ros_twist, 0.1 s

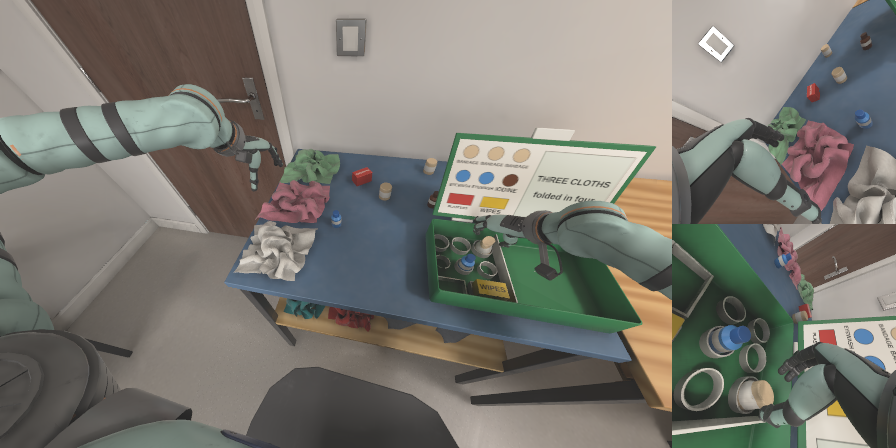R 551 -256 893, 32 -20 -93, 53 85 1, 44, tips 12 11 105, 18 68 106, 4 67 105. L 520 298 1022, 0 0 -100, -98 18 0, 81, tips 13 10 103, 18 -89 104, 3 -90 105. Base. Head 14 43. Camera 143 20 1355, 61 18 -77, 24 -97 -3

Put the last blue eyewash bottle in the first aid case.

right_twist: {linear: {x: -0.022, y: -0.021, z: 0.128}, angular: {x: 0.08, y: 0.15, z: -0.34}}
right_gripper: {position: 0.044}
right_thumb: {thumb_x: 0.000, thumb_y: 0.000, thumb_z: 0.000}
right_index: {index_x: 0.000, index_y: 0.000, index_z: 0.000}
right_middle: {middle_x: 0.000, middle_y: 0.000, middle_z: 0.000}
left_twist: {linear: {x: 0.000, y: 0.000, z: 0.000}, angular: {x: 0.00, y: 0.00, z: 0.00}}
left_gripper: {position: 0.081}
left_thumb: {thumb_x: 0.000, thumb_y: 0.000, thumb_z: 0.000}
left_index: {index_x: 0.000, index_y: 0.000, index_z: 0.000}
left_middle: {middle_x: 0.000, middle_y: 0.000, middle_z: 0.000}
cmd_vel: {linear: {x: 0.000, y: 0.000}, angular: {z: 0.00}}
head: {pan: 0.00, tilt: 0.00}
